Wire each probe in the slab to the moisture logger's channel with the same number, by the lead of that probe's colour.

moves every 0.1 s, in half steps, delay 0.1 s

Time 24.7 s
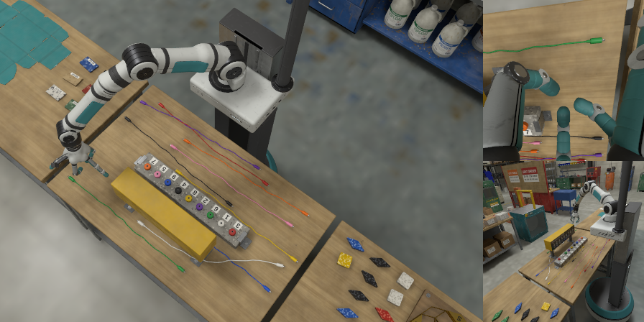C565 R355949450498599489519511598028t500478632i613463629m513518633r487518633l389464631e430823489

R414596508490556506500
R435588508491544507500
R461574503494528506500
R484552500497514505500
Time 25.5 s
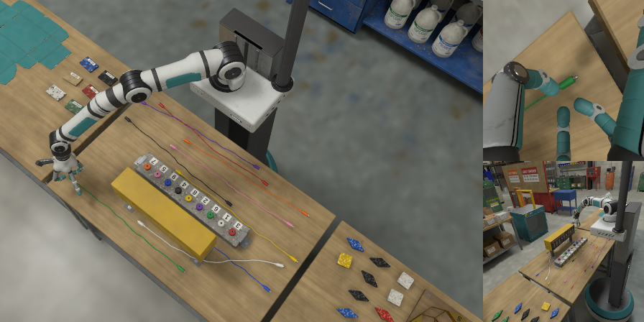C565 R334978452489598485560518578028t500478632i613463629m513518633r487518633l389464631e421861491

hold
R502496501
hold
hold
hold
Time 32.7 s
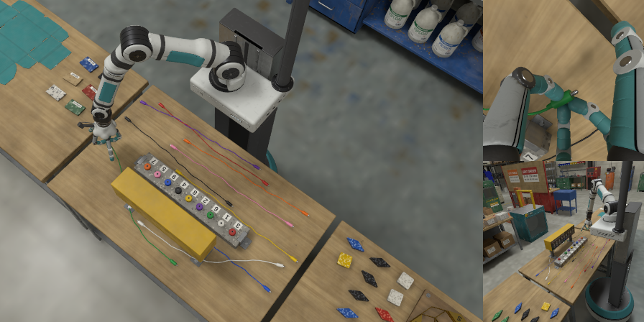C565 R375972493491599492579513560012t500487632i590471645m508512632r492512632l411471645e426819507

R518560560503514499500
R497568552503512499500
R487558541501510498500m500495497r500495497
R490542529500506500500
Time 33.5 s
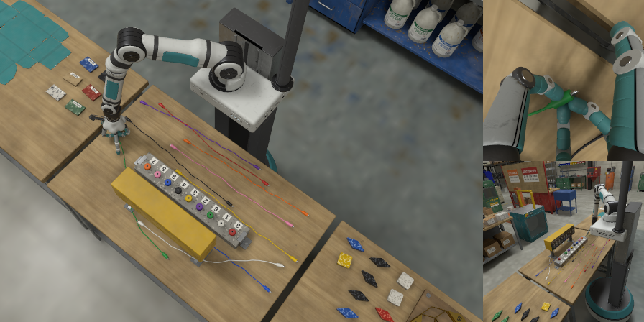C565 R377990510491599495586510550012t500486632i589471646m508512632r492511632l410471645e419833516

hold
hold
R502498501500500500500
hold
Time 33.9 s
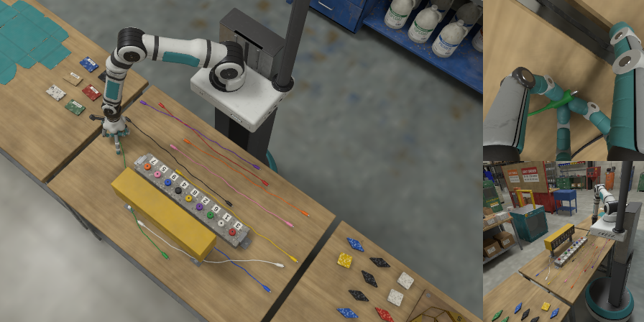C565 R377991510491599495586511550012t500486632i588470646m508512632r492511632l409470644e419833516

hold
R502500501
hold
R502498501500500500500
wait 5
R502498501
hold
Rt500502499m500496498r500496497
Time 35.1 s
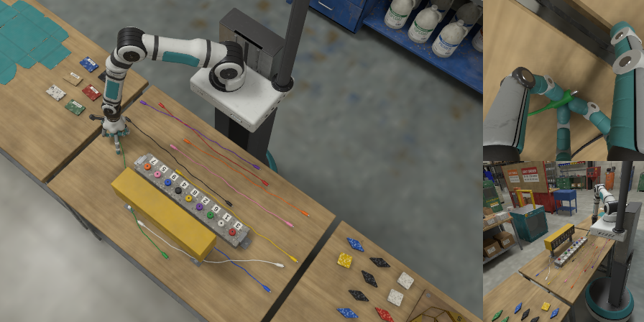C565 R377990510490599495586511550012t500486632i589471646m508512632r492511632l409470645e420833516

Rt500501499m500499499r500499499l501500500
Rt500499500m500501500r500501500l499500500
Rm501501500l499500500
Rm501501500r499501500
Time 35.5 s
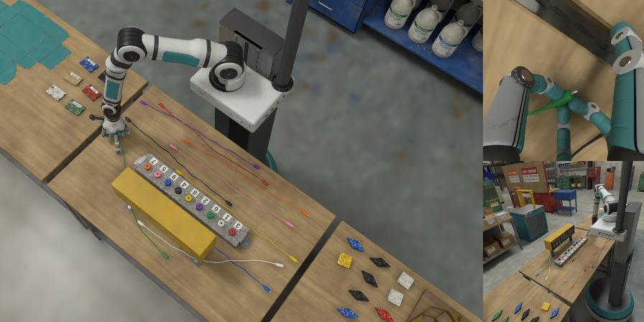C565 R377990510491599495586511550014t500485633i589471645m508512632r492512632l409470644e420833516

Rt500499500m501501500r499501500l501500500
Rt500496500m502503500r497503500l501500500
Rt500492500i508497495m504506500r496506500l495498497
Rt500492500i512497493m505506501r495506501l483495489
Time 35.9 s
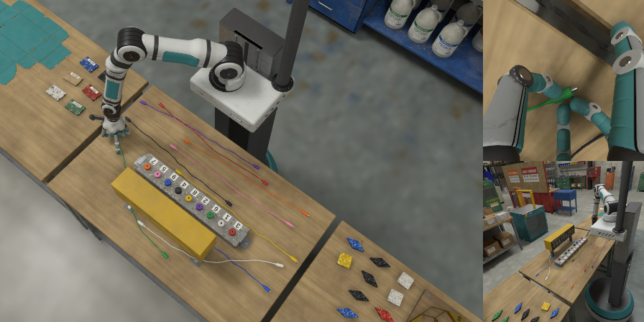C565 R377990510491599495586511550019t500482633i589470645m510514632r490514632l409470644e420833516

Ri520494487l482494487
Rl487496491
Ri510497491m501501500r499501500l492497494
Rt500499500m501501500r499501500l496499496
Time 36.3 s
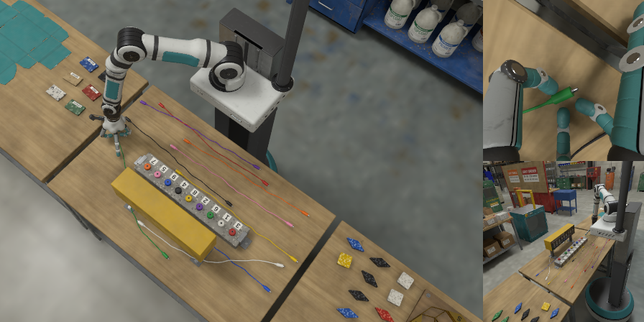C565 R377990510491599495586511550032t500476633i609465633m514519633r486519633l391464632e420833516

R503492499t500495500i504499496m503504500r497504500l498499498
R503480499500502500500t500492500i502499498m505506500r495507500
R502456501t500493501m504506501
R502434501
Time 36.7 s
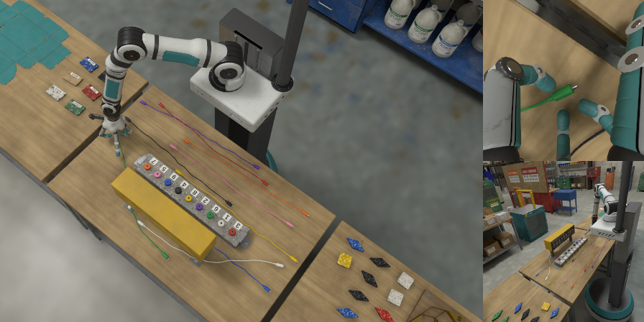C565 R377988510491599495587510549043t500470633i608465634m517524633r483524633l388463629e420831516

R503418502
R502408501
R502404501
R503414499
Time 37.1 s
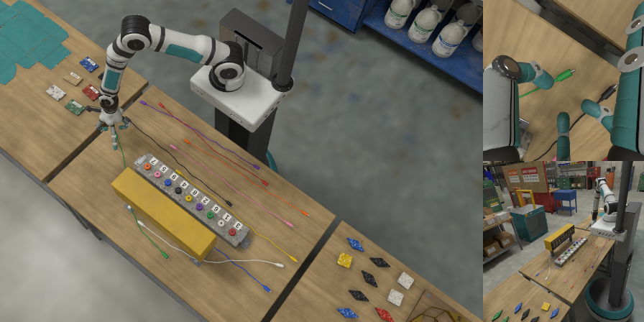C565 R377970510490599495587511549049t500467634i608465634m519526634r481526633l388463629e426818516

R503448499
hold
R502498501
hold
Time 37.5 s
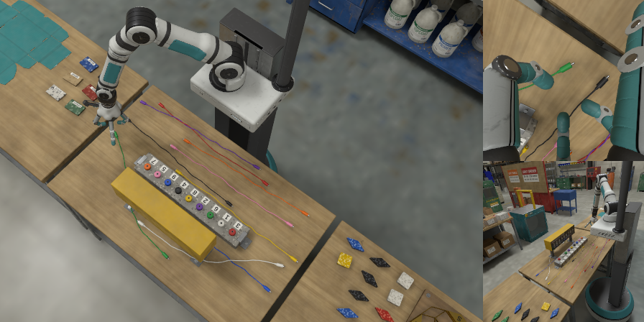C565 R377961510491599495587511549049t500467634i608465634m519526634r481526633l388463629e431809516

Rr500500501
Rt500492506i499501501m505507506r495507507l504502503
Rt500473514i491503507m516522514r484522515l513504510
Rt500458514i483506511m526536514r474536514l521507514
Rt500453506i481506510m525535507r475534507l522507513
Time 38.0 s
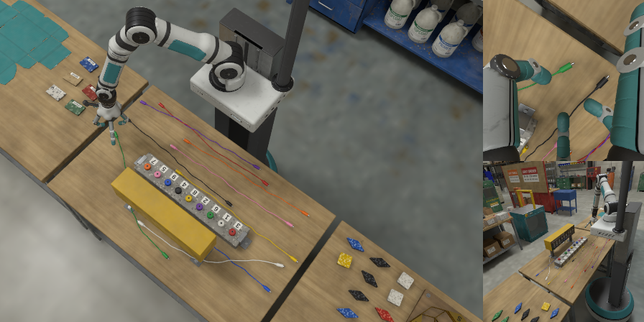C565 R377961510491599495587510549068t500458641i605466637m525534641r475534641l392465633e431809516

R502498501m519526499r481526499
Rt500484497m510514497
hold
hold
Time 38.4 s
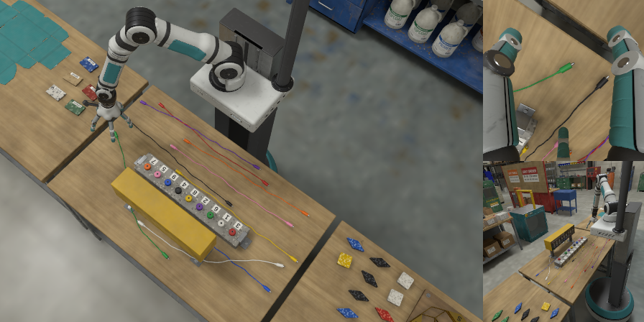C565 R377961510491599495587510549158t500411647i585472647m551570647r449571648l413472646e431809516

R502496501
R502486501e499490502
R502472501e499476502
R504466500e499468502
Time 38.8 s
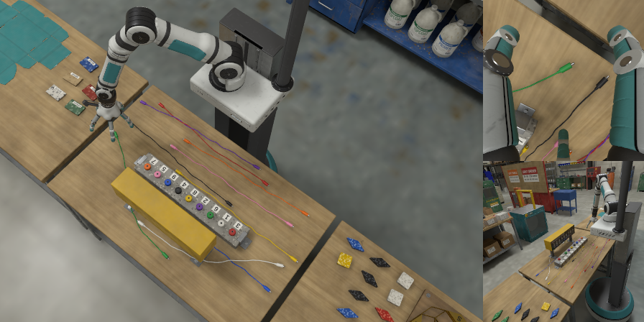C565 R377960510491599495587510549158t500410646i585472647m553573647r447572647l414472646e431808517

R504472500e497474501
hold
R502494501
hold
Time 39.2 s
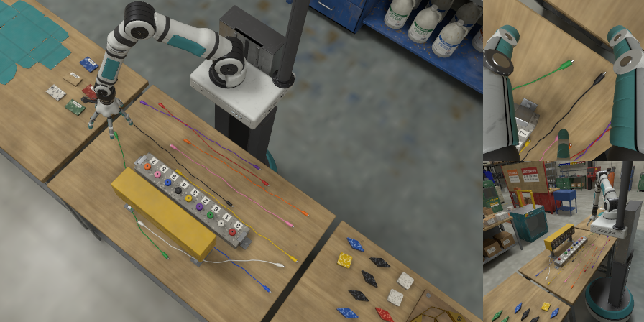C565 R377955510491599495587511549158t500410646i586472647m553573647r447572647l414472646e431803516

R502496501
hold
hold
B496506500
B488516500
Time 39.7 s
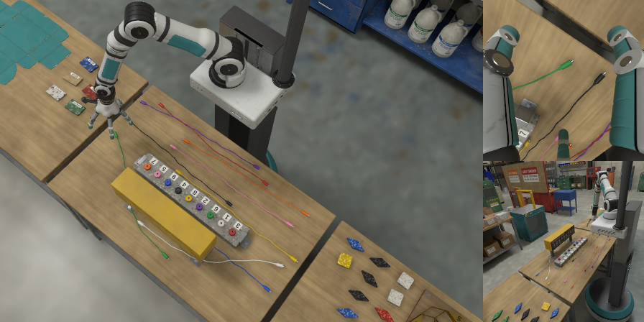C565 R377955510491599495587510549158t500410646i586472647m553573647r447572647l414472646e431803516

B480528501
B474536501
B471540501
B470540501
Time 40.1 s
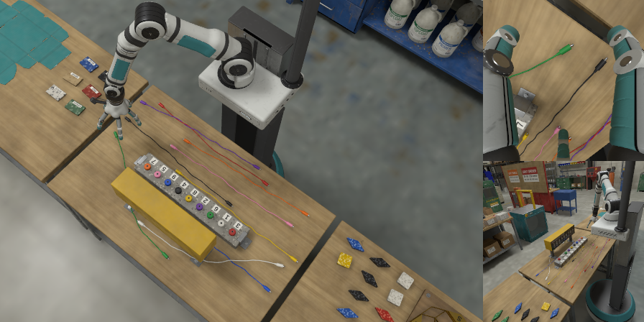C565 R390955509491599495586511549158t500410646i586472647m553573647r447572647l414472646e444802516

B473537501
B479530501
B486519501
B494508501
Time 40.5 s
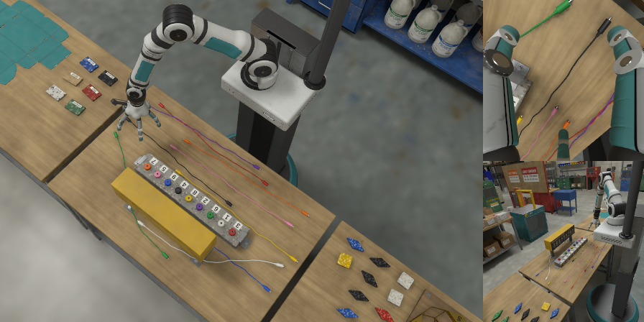C565 R410955508490599495586511549158t500410646i586472647m553573647r447572647l414472646e463803515

hold
hold
hold
hold
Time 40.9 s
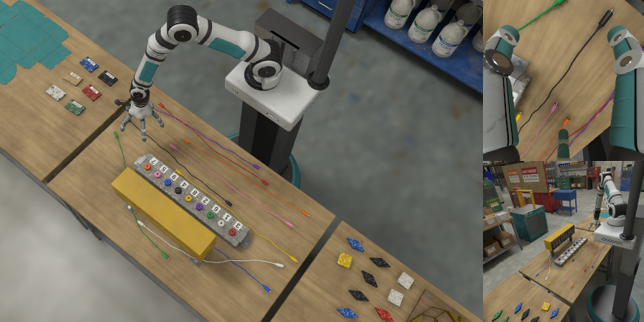C565 R412955508491599495586510550158t500410646i586472647m553573647r447572647l414472646e465803515

hold
hold
hold
hold
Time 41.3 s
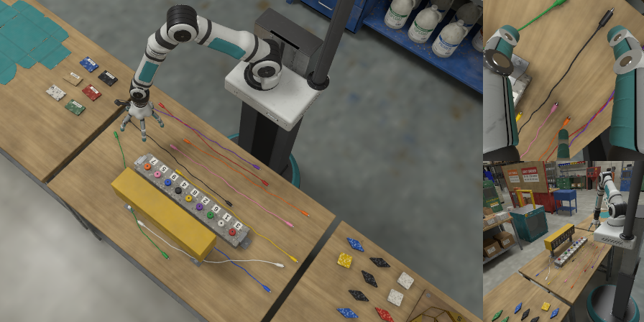C565 R412955508491599495586511550158t500410646i586472647m553573647r447572647l414472646e465803515

R507470500501500503500t500504500i497501500m498497500r502498500l504502500
R516446493500496504500t500508500i493502500m496494500r504495499l508503500
R542446471502480504500t500510500i491503500m494492500r506493500l510503500
R567464449508464502500t500511500i490503500m494492500r506492500l510503500
